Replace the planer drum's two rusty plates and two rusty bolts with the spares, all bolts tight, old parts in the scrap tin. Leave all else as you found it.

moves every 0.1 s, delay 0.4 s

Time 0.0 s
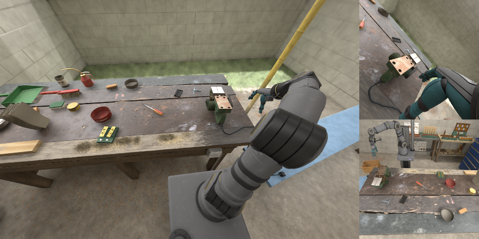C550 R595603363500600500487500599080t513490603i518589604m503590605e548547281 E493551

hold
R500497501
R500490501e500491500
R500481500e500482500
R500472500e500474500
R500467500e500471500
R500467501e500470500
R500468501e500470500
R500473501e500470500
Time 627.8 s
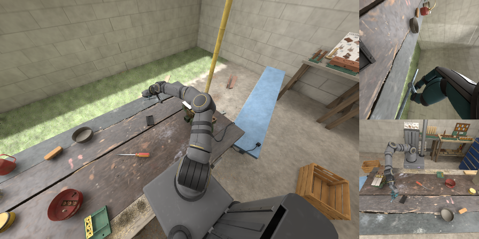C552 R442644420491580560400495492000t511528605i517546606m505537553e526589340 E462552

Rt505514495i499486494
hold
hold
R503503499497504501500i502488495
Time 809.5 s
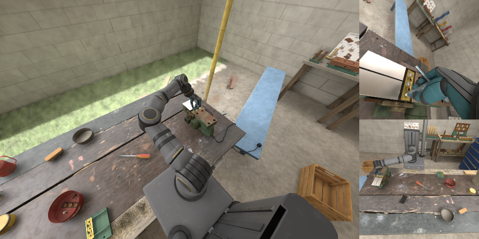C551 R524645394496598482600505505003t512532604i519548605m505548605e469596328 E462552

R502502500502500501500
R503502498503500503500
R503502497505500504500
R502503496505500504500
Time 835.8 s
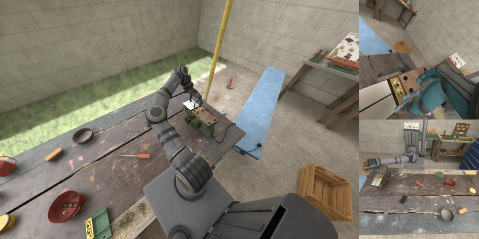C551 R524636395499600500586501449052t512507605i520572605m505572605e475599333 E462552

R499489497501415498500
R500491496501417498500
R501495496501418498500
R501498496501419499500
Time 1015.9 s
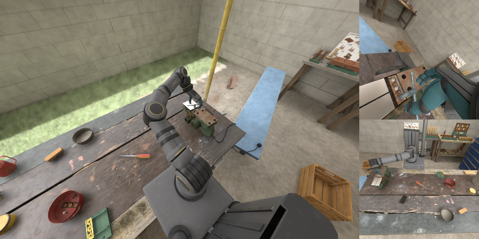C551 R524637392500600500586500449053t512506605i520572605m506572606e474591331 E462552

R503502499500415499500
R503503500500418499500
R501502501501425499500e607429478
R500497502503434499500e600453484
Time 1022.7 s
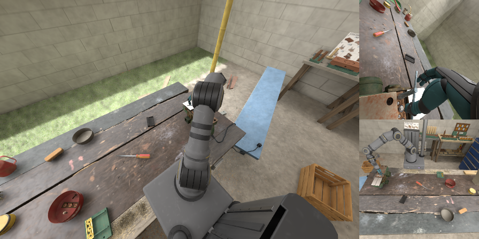C551 R525637394500600500404500528053t512506605i520572605m506572606e521561323 E462552

R501491497501565500500
R501492498501559500500
R500492499501554500500
R499492500502551500500
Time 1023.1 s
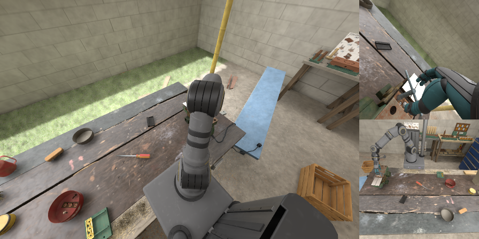C551 R525636394501600499447501584053t512506605i520572605m506572606e517552312 E462552

R498493501502550499500e454504497
R498494501501558499500e429516507
R499494501501569498500e409534516
R498492502501578497500
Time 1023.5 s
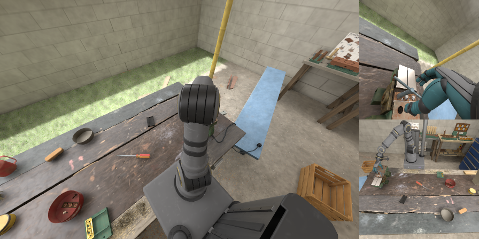C551 R526634392500600498506502600053t512506605i520572605m506572606e511548302 E462552

R497491502502583496500
R496493502501585496500
R495497501500586496500
R495500501499586497500
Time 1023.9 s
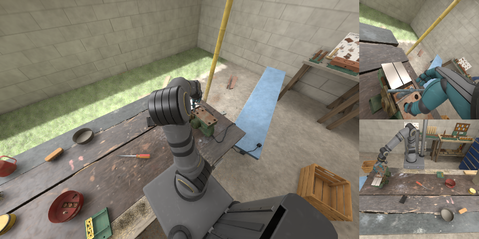C551 R525634392497600497562504578053t512506605i520572605m506572606e495551303 E462552

R495502500499584498500
R497506499498564499500
R498511498
R499515498498518500500
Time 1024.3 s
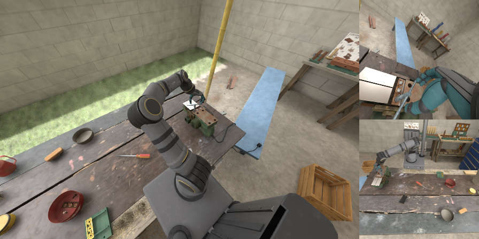C551 R525631392499600501600501502053t512506605i520572605m506572606e474569314 E462552

R499518499
R499514500
R500509500
hold
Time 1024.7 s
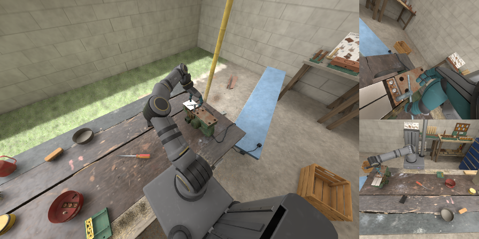C551 R524633392500600501581500442053t512506605i520572605m506572606e478582329 E462552

hold
hold
R501500500500475500500
R502499500500450500500
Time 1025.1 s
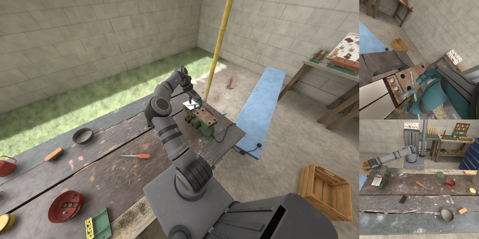C551 R524637392500600500579500439053t512506605i520572605m506572606e479585331 E462552

R502499499500429500500
R502499499499419500500
R502500499499415499500
R502501500500415499500
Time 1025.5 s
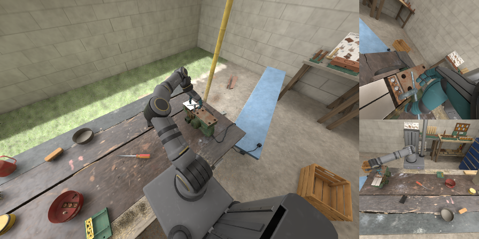C551 R524637392500600500585500447053t512506605i520572605m506572606e478584330 E462552

R501502500500418499500
R501503500500422500500
R500501501501429500500
R500498502502438500500e580468484
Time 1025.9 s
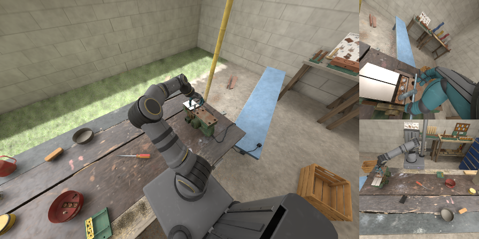C551 R525637393499600499597501525053t512506605i520572605m506572606e473571315 E462552

R500494503503446500500
R501493503503451499500
R501494503502450500500e542497500
R501494503502446500500e532503508
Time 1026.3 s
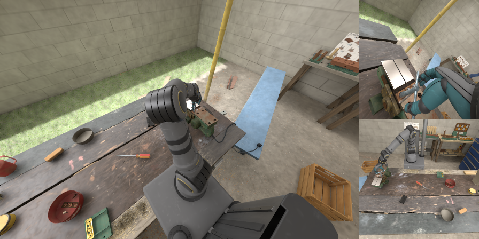C551 R525639392499600496550504587053t512506605i520572605m506572606e492553306 E462552

R499495504502441501500
R498496505503432502500
R498497505502424503500
R498498504501418503500
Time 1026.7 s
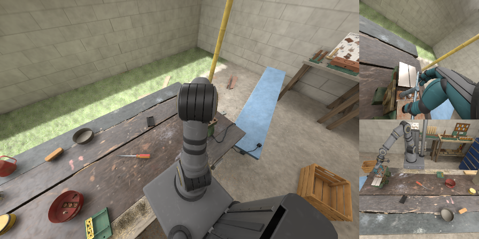C551 R525638392501600497500503600053t512506605i520572605m506572606e510548304 E462552

R499498503501419503500
R500499501500439502500
R501499500500467502500
R501499499500508501500
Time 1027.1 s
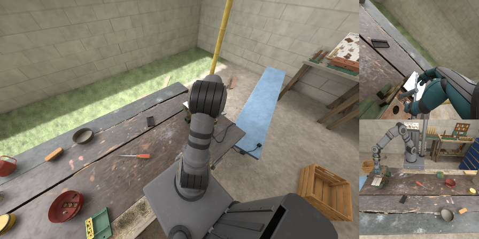C551 R525637394502600499435502576053t512506605i520572605m506572606e518551310 E462552

R501497499500543500500
R501494498500568500500
R502492497500578500500
R502491497501576500500
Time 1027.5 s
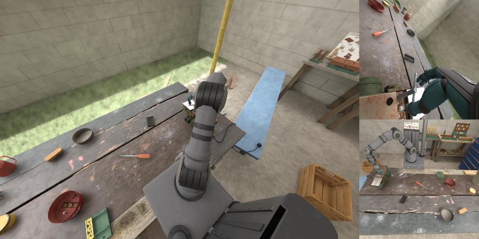C551 R525637394500600500404501526053t512506605i520572605m506572606e523561322 E462552

R502491497501569500500
R501491497501562500500
R500492498501556500500
R499492500502551500500
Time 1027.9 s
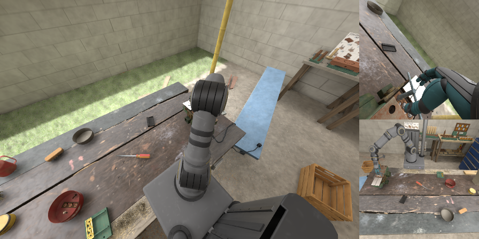C551 R525636394501600499438501579053t512506605i520572605m506572606e519553313 E462552

R498492501502547499500e467499493
R498493502502549499500e456505500
R499495501501558499500
R499494501501569498500
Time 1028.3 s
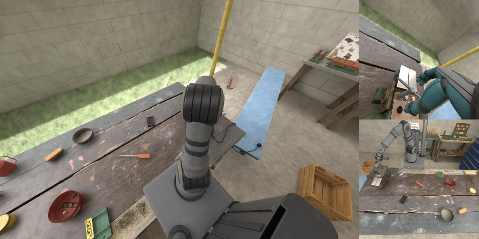C551 R526634392500600498499502600053t512506605i520572605m506572606e513548302 E462552

R499493502501578497500
R498492502501583496500
R497495501501585496500
R496498501500586497500
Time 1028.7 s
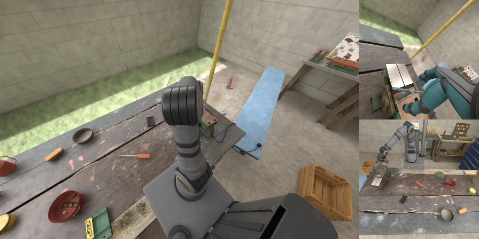C551 R525633392497600498550503586053t512506605i520572605m506572606e502548301 E462552

R495501500499586498500
R495503500498580499500
R496508499498558499500
R497512499498534499500
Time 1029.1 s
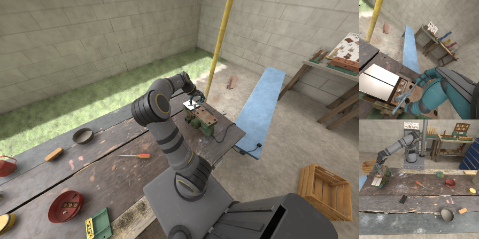C551 R525631392498600500598502519053t512506605i520572605m506572606e481561310 E462552

R498516499
R499517499499500500500
R501513500499475500500
R502507500499449501500
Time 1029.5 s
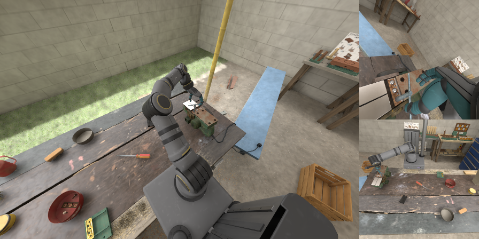C551 R524632392500600501584501445053t512506605i520572605m506572606e480577327 E462552

R502502499500429500500
R502500498500419500500
R502500499500415499500
R502501499499415499500
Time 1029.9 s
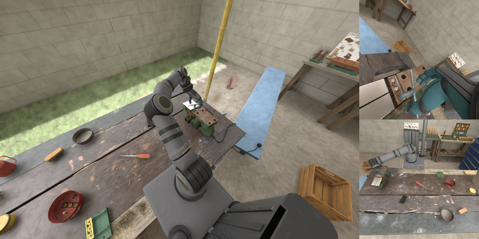C551 R524637392500600500586500449053t512506605i520572605m506572606e480580329 E462552

R501502500500419499500
R500503500500425500500
R499501501501433500500
R500498502501442500500e567477485
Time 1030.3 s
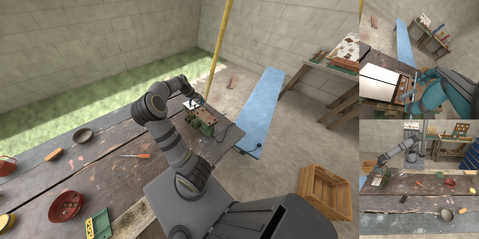C551 R525637393499600500596501526053t512506605i520572605m506572606e477566314 E462552

R500495503502450500500
R501494503502455499500
R502495503502455500500
R501495503502451500500
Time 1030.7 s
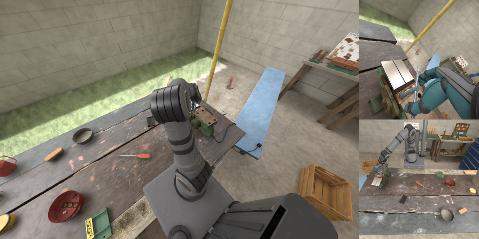C551 R525639392499600497551503586053t512506605i520572605m506572606e495551305 E462552

R500495503502447501500
R499495504502440501500
R498496505502431502500
R498497505502422502500
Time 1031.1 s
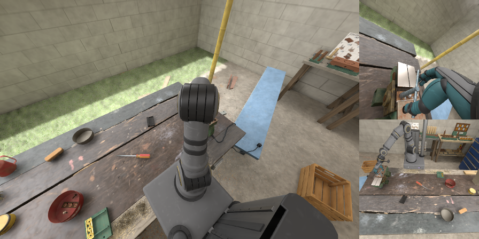C551 R525638392501600497505503600053t512506605i520572605m506572606e511548303 E462552

R498498504501417502500
R500499502501426502500
R501500500500448502500
hold
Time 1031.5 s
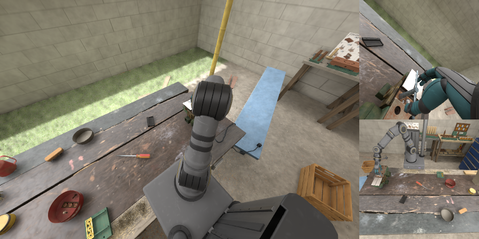C551 R525637393502600498446502584053t512506605i520572605m506572606e520550308 E462552

hold
hold
hold
hold
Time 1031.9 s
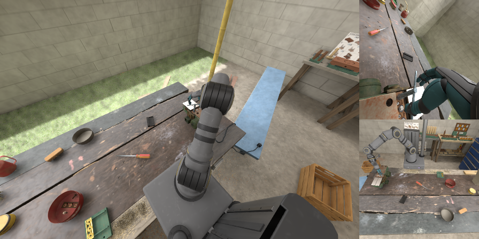C551 R524637394501600500404501528053t512506605i520572605m506572606e527560320 E462552

R500498500500525500500
R501497500500550500500
R501494499500572500500
R502491497500579500500
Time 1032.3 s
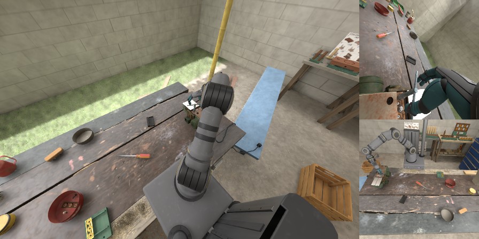C551 R525637394500600500402500522053t512506605i520572605m506572606e528562322 E462552

R502491497500574500500
R502491497501566500500
R501492498501559499500
R500492499501553499500
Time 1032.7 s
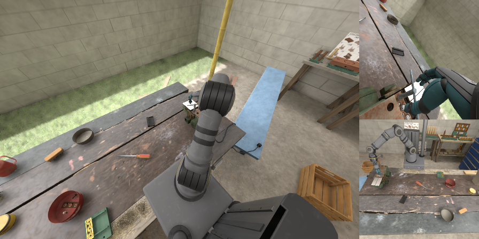C551 R525636394500600499423501564053t512506605i520572605m506572606e525556316 E462552

R499492500501548499500
R498492501502544500500
R498493501502543500500
R499495501501548499500e465503503
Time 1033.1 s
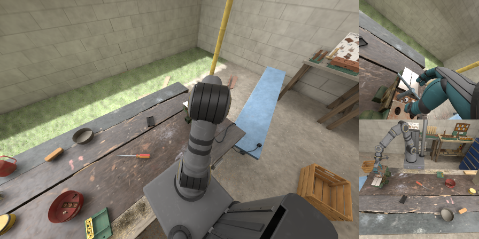C551 R526634393500600498483502599053t512506605i520572605m506572606e517548303 E462552

R499496501501556498500
R500496501501565498500
R500495501501573497500
R499495501501579497500
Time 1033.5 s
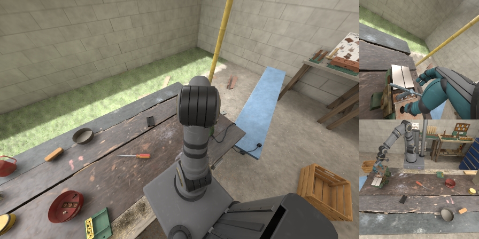C551 R525632392499600499530502596053t512506605i520572605m506572606e510547300 E462552

R498496501500583497500
R496498500500585497500
R495501500499586498500
R494504500499579499500
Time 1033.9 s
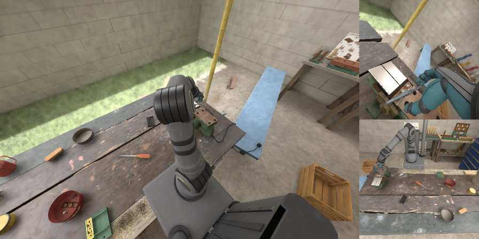C551 R525632392498600499582502557053t512506605i520572605m506572606e497550304 E462552

R495508500498556500500
R496513499
R498517499
R499517499499498501500
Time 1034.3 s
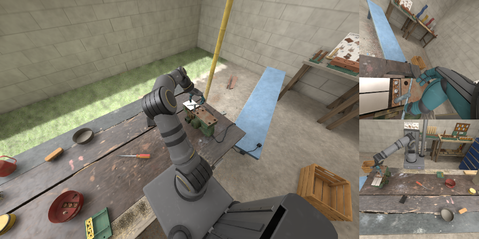C551 R525631392500600502596500473053t512506605i520572605m506572606e485564319 E462552

R501513500500472500500
R502507500500447500500
R502502499500428500500
R502500498499419500500
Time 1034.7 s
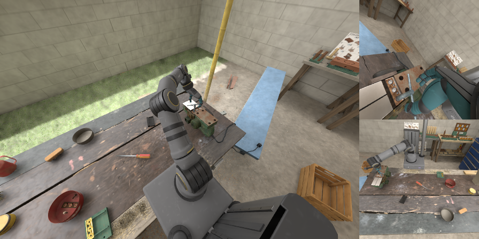C551 R524634392500600500580500440053t512506605i520572605m506572606e486575330 E462552

R501500499499415500500
R501501500499415500500
R500502500500418500500
R499502500500423500500
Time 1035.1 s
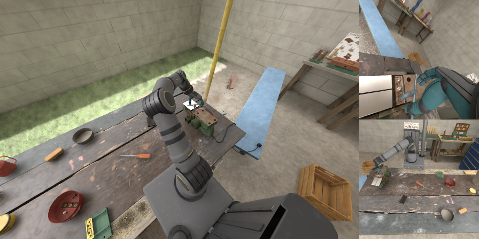C551 R525637392500600500599500485053t512506605i520572605m506572606e484568322 E462552

R499500501501433500500
R500498502502443500500
R501496502502451500500
R502495503502455499500
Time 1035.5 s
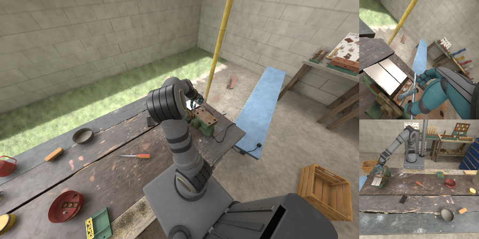C551 R526637392499600498576502565053t512506605i520572605m506572606e492554308 E462552

R502495503502455499500
R501496504502452500500
R500496504502449501500
R499497504502442502500
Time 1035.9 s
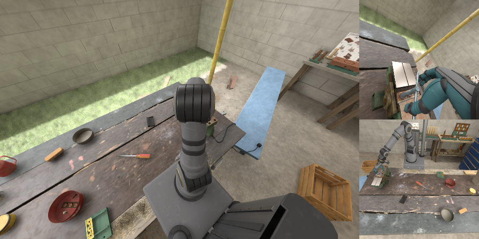C551 R525638392499600498525502597053t512506605i520572605m506572606e508548303 E462552

R498496505502432502500
R498497504501423502500
R498498504501418502500
R500499502500426502500
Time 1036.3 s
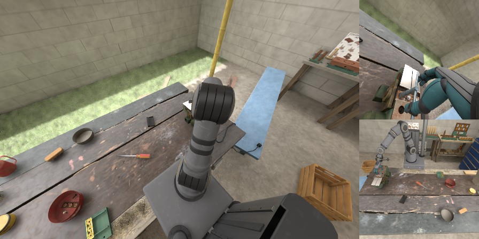C551 R525638393502600498477503597053t512506605i520572605m506572606e519549303 E462552

R501499500500449502500
R502499499500483501500
R501498499500523501500
R501496499500554500500
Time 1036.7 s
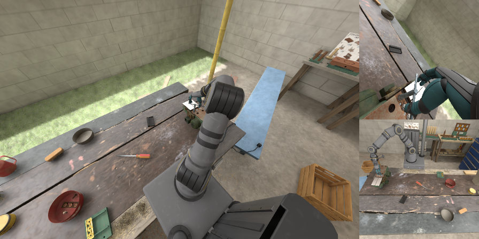C551 R524637394502600500415502553053t512506605i520572605m506572606e529555313 E462552

R502493498500574500500
R502491498500578500500
R502491497501571500500
R502492497501562500500
